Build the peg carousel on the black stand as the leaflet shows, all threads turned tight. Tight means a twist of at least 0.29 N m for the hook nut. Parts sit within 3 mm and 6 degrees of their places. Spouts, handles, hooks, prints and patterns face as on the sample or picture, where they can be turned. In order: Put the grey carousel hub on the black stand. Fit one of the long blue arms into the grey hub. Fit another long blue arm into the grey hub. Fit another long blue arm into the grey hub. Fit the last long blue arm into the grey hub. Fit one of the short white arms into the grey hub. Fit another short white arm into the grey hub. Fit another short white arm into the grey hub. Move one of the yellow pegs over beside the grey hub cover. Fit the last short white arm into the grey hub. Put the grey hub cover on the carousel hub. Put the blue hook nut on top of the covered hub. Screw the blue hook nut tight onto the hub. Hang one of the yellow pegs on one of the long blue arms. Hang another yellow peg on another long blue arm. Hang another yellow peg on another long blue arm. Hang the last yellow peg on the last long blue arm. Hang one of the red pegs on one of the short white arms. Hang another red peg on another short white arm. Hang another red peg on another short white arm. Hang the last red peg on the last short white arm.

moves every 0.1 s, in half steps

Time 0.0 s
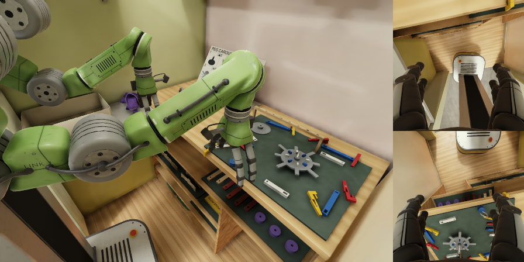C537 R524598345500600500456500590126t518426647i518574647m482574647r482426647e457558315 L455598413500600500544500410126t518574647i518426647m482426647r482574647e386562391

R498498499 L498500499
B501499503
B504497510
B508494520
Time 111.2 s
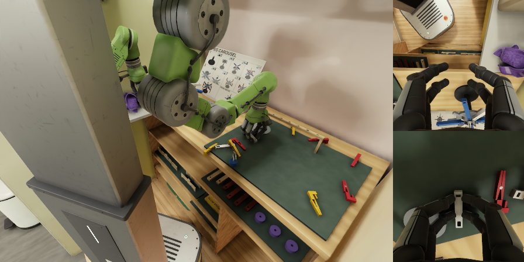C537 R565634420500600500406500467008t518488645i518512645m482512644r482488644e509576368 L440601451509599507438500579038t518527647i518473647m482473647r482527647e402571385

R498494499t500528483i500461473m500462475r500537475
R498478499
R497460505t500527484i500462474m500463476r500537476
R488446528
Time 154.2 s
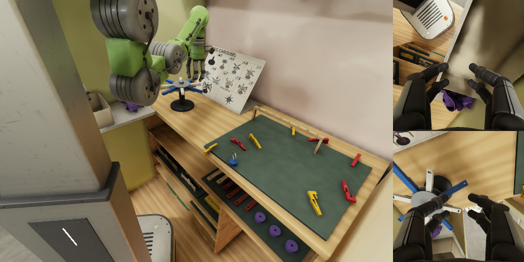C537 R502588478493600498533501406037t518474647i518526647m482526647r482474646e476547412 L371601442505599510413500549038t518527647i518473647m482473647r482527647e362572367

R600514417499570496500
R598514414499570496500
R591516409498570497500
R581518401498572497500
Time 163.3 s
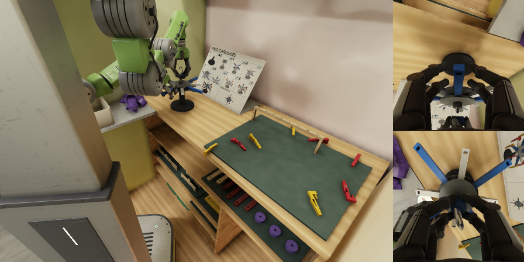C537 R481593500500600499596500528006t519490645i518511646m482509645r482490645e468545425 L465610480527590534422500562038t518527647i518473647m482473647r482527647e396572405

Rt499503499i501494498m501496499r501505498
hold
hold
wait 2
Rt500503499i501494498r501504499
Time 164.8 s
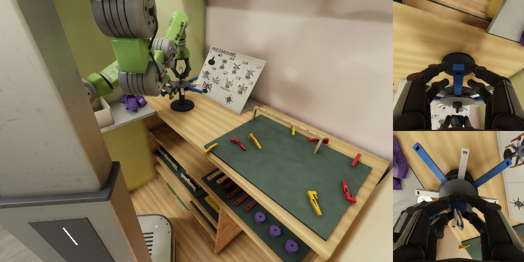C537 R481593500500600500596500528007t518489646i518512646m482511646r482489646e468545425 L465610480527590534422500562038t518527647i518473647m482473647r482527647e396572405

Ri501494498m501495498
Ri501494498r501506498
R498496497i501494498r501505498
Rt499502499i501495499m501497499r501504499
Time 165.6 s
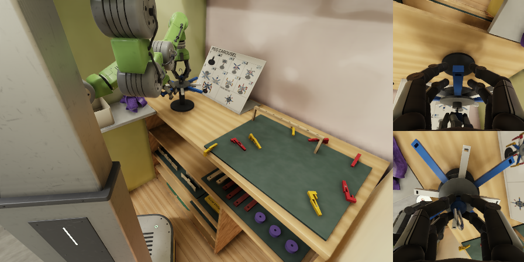C537 R481595499501600501596499528007t518489646i518512646m482511646r482489646e468547423 L465610480528590534422501562038t518527647i518473647m482473647r482527647e395572405

R498506497
R499510498i501496498m501497499 L499498498
R499510498500500500500t500504499i501494498m501495499r501505498
R499512498t500505498i501492497m501493498r501508497
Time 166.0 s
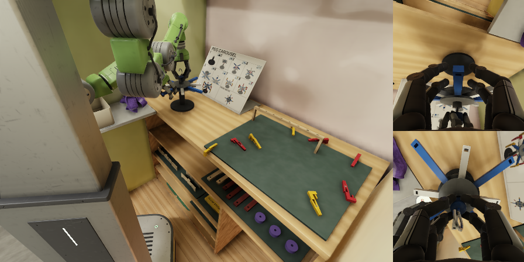C537 R481595499501600502596499527006t519489646i518512645m482510646r482489646e468548423 L465610480528590534422501562038t518527647i518473647m482473647r482527647e395572405

Rt499507497i501490496m501491497r501510496
Ri501491497m501492497
Rt499506498i501492497m501493497r501509497
Ri501491497m501492497r501509496
R498510497
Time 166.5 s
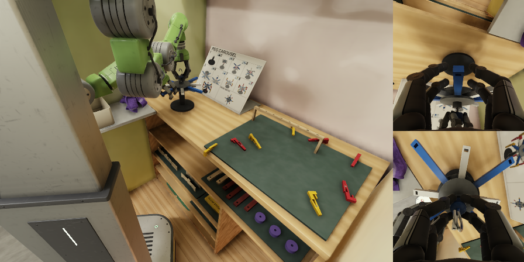C537 R481595499501600502596499527006t518489646i518511645m482509645r482490645e468548423 L465610480528590534422501562038t518527647i518473647m482473647r482527647e395572405

hold
hold
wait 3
R498502497500500500500i501492498m501493498r501508497
R498494497
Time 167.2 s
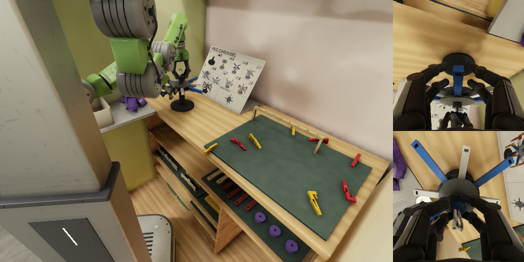C537 R481595499501600502596499527006t518490646i518512646m482510646r482490645e468548423 L465610480528590534422501562038t518527647i518473647m482473647r482527647e395572405

R497492500
R498490501498500501500t500503498i501494498m501495498r501505498
R497492500t500501499i501497499m501498499r501502500
R497496500497500500500i501497499m501498499r501502500
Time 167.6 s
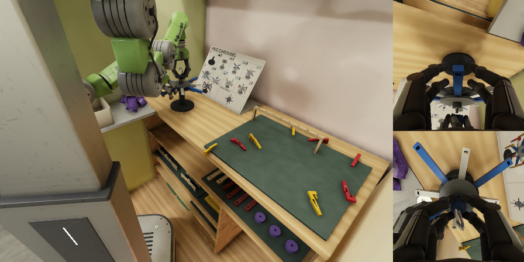C537 R481594499500600501596500527007t519489646i518512646m482510646r482489646e468547424 L465610480528590534422501562038t518527647i518473647m482473647r482527647e395572405

Ri501497499m501498499r501503499
R499498498500500500500t499503499i501496498m501497499r501505498
Rt499504499i501496498m501496498r501505498
Ri501495498m501496498r501505498
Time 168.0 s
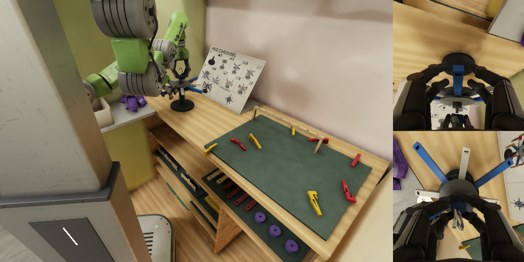C537 R481594500500600500596500528007t518489646i518512646m482510646r482489646e468546425 L465610480528590534422501562038t518527647i518473647m482473647r482527647e395572405

Ri501495498m501496498r501505498
Ri501495498m501496498r501505498
Rt500503499i501496499m501497499r501504499
Ri501496499m501497499r501504499
Rt500502499i501497499m501498499r501503499
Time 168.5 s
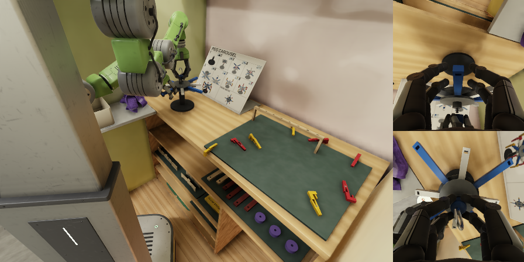C537 R481594500500600500596500528007t519489646i518512646m482511646r482489646e468546425 L465610480528590534422501562038t518527647i518473647m482473647r482527647e395572405

Ri501497499m501498499r501503499
Rt499502499i501497499m501498499r501503499
R498498497500504500500i501497499m501497499r501503499
R498500497499506498500i501497499m501497499r501503499 L499498498501500502500
R498504497
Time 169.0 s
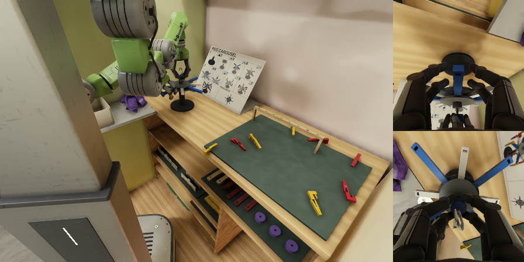C537 R481594500501600499597499525007t518489646i518512646m482511646r482489646e468546425 L465610480527590534422500562038t518527647i518473647m482473647r482527647e396572405

R498506497502502499500
R498506497
R498504497500500500500
R499504498
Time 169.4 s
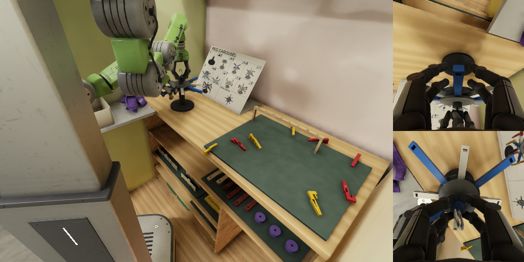C537 R481596499501600500597499524007t518489646i518512646m482511646r482489646e468547424 L465610480527590534422500562038t518527647i518473647m482473647r482527647e396572405

R499502498
hold
hold
R498498497500528500500t500505498i501492497m501493497r501508497 L498498497
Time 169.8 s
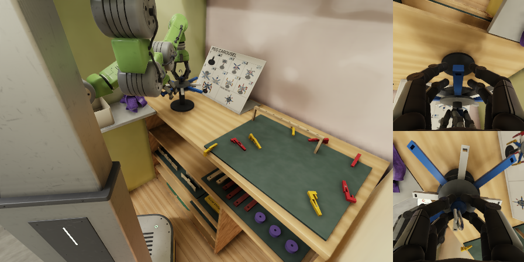C537 R481596499501600500598499522007t518489646i518512646m482511646r482489646e468548424 L465610480527590534422500562038t518527647i518473647m482473647r482527647e396572405

R498500497500560500500t500509496i501486494m501487495r501513494
R499500498500586500500t500511495i501485493m501485493r501515493
R499498498500602500500i501485493m501485493r501514493
R498500497502610499500t499512494i501483492m501484492r501516492
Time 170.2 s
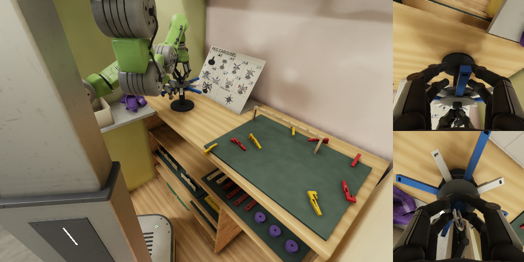C537 R481597500500600499590499456005t519490646i518511645m482509645r482491645e468551426 L465610480527590534422500562038t518527647i518473647m482473647r482527647e396572405

R498500497502612499500t499513494i501481491m501482492r501518491
R498500497500612500500t499515493i501479490m501480490r501520490
R499502498500614500500i501479490m501480491r501520490
R499502498500612500500i501479490m501481491r501520490
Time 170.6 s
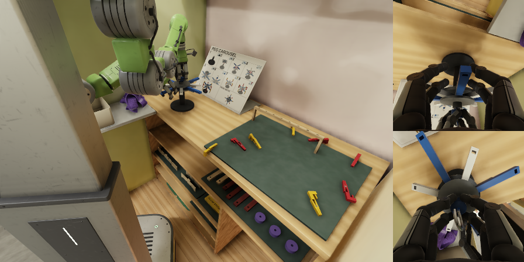C537 R480597500500600500525500403004t519490645i518511645m482508645r482491645e468555427 L465610480527590534422500562038t518527647i518473647m482473647r482527647e396572405

R498502497500612500500i501479490m501481491r501520490
R499502498500612500500
R499502498500612500500
R499502498500612500500
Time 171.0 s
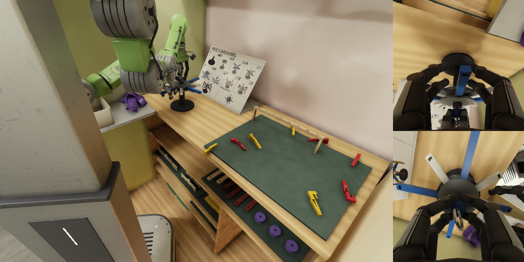C537 R480597500500600500444500417004t519490645i518511645m482508645r482491645e469560428 L465610480527590534422500562038t518527647i518473647m482473647r482527647e396572405

R499502498500612500500
R499502496500612500500
R499502496500612500500
R500502497500612500500
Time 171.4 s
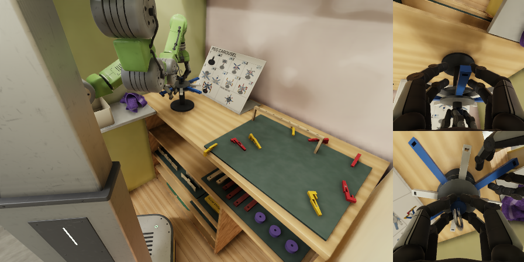C537 R481597500500600501401500487004t519490645i518511645m482508645r482492645e469563429 L465610480527590534422500562038t518527647i518473647m482473647r482527647e396572405

R499502496500612503500i501479490m501482491r501519491
R499502496501612502500i501479490m501481491r501519491
R498502497500612500500i501479490m501481491r501519491
R498502497498612501500i501479490m501481491r501519490
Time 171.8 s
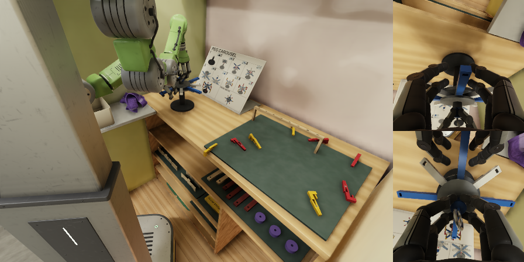C537 R481597500500600501425499566004t519490645i518511645m482508645r482491645e469563428 L465610480527590534422500562038t518527647i518473647m482473647r482527647e396572405

R498502497498612501500i501479490m501481491r501519490
R498502497500612500500i501479490m501482491r501519490
R496502495500612500500i501479490m501482491r501519490
R496502495500610500500i501479490m501482491r501519490
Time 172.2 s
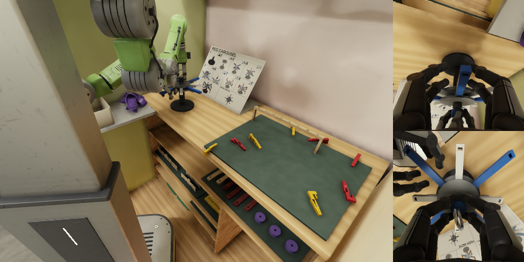C537 R481597500500600501500499600004t519490645i518511645m482508645r482492645e469563428 L465610480527590534422500562038t518527647i518473647m482473647r482527647e396572405

R498502497500612500500i501479490m501482491r501519491
R498502497500612500500i501479490m501482491r501519491
R498502497500608500500i501479490m501482491r501519491
R498502497500594500500i502479489m502482490r502519490
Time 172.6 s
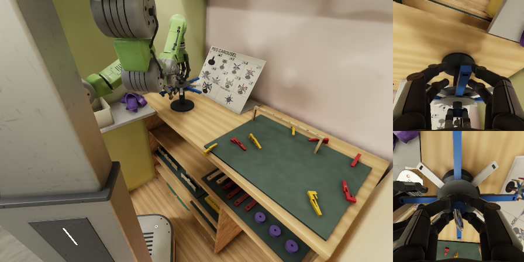C537 R481597500501600501573499568004t519490645i518511645m482508645r482491645e469563428 L465610480527590534422500562038t518527647i518473647m482473647r482527647e396572405

R498502497500572500500i502479490m502482491r502519490
R498502497500540500500i502479490m502482491r502519490
Ri502479490m502482491r502519490
Ri502479490m502482491r502519491
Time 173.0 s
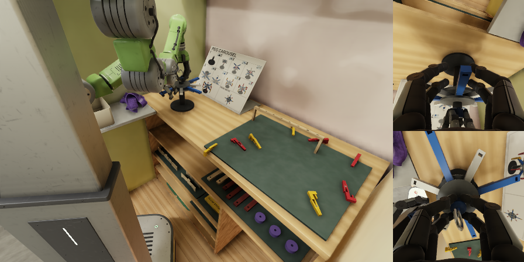C537 R481597500501600500588499547005t519490646i518511646m482509645r482490645e469563428 L465610480527590534422500562038t518527647i518473647m482473647r482527647e396572405

Ri502479490m502482491r502519491
Rt499511495i501484493m501486494r501515493
Rt500504498i500494498m500495498r500505498
Rt500499500i500501500m500501500r500499500
Rt500499500i500501500m500501500r500499500
Rt500498500i500502500m500501500r500499500
Rt500498500i500502500m500502500r500499500
Rt499494500i500506500m500507500r500494500
Rt499489501i500510501m500512501r500489501
Ri500511501m500512501r500487501
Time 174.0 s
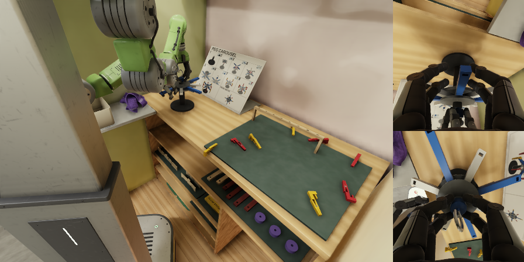C537 R481598499501600500588499547018t519483646i518517646m482515646r482485645e468563428 L465610480527590534422500562038t518527647i518473647m482473647r482527647e396572405

Rt500495501i500505501m500507501r500493501
R498496497i500501500
R498496497500498500500r500501500
R498496497498494501500
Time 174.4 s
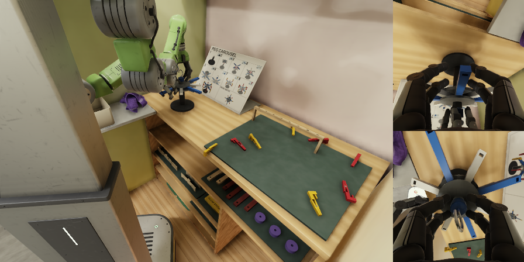C537 R481598499501600500588499548028t519478647i518522647m482522646r482477646e468563428 L465610480527590534422500562038t518527647i518473647m482473647r482527647e396572405

R498496497498484501500
R497494500501468502500
R497496500501436502500e499480496 Le501500502
R498496497500408500500
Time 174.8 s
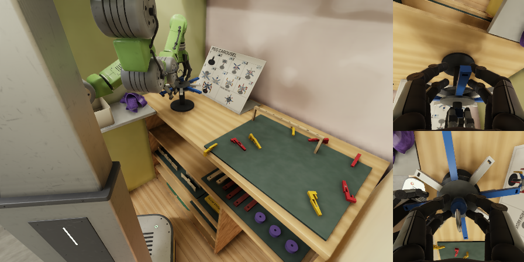C537 R481597500500600500571500570028t519478647i518522646m482522646r482478646e469560428 L465610480527590534422500562038t518527647i518473647m482473647r482527647e396572405

R498496497500396500500
R498498497500394500500
R498498497500394500500
R498498497500392500500
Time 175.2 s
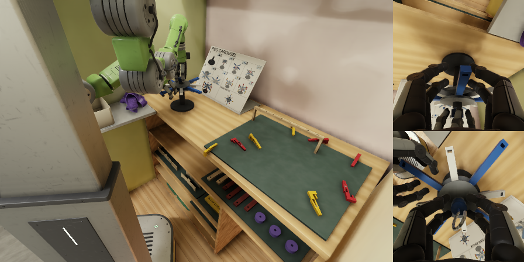C537 R480597500500600500499500600028t519478647i518522646m482522646r482478646e468556427 L465610480527590534422500562038t518527647i518473647m482473647r482527647e396572405

R499498498500392500500
R499498498500392500500
R498498497502394499500
R498498497502394499500
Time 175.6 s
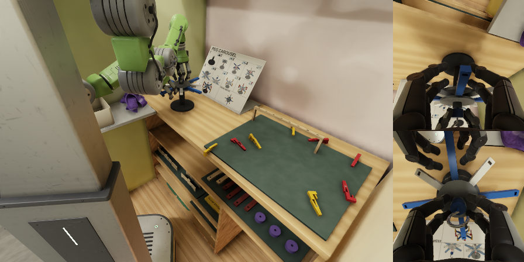C537 R480597500500600500427500568028t519478647i518522646m482522646r482478646e468553425 L465610480527590534422500562038t518527647i518473647m482473647r482527647e396572405

R498498497499392498500
R499498498499392498500
R499498498500394500500
R498498497500394500500
